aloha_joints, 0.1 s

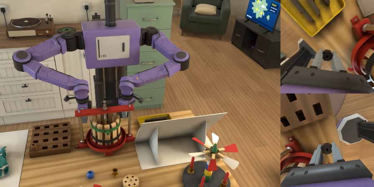R joints 83 63 73 126 -83 -86 9, 378 -209 69, 1 1 -100, -99 13 -1, 30. L joints 81 27 76 111 -78 -90 -27, 386 32 67, 0 0 -100, 64 -77 1, 31. Torso joints 797. Base. Camera 1557 -207 1019, -80 22 -56, 24 97 3
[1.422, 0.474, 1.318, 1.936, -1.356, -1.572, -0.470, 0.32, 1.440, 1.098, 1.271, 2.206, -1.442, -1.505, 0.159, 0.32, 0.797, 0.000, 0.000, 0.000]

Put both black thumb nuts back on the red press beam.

[1.569, 0.468, 1.319, 2.014, -1.212, -1.602, 0.107, 0.00, 1.544, 1.101, 1.345, 2.288, -1.248, -1.662, -0.227, 0.22, 0.797, 0.000, 0.000, 0.000]
